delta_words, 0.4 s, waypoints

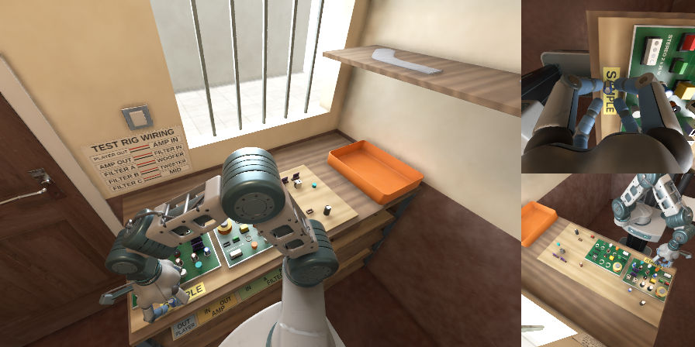R -257 652 218, 0 100 0, 27 0 96, 33, tips 0 -25 157, 26 0 157, 0 27 157, -27 0 157. Base. Camera 714, 0 65 76, 100 0 0

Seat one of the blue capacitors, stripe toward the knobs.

R right 1 down 20 tipaway 0 close 12t500508500i493500500m500495500r506500500 B500500500
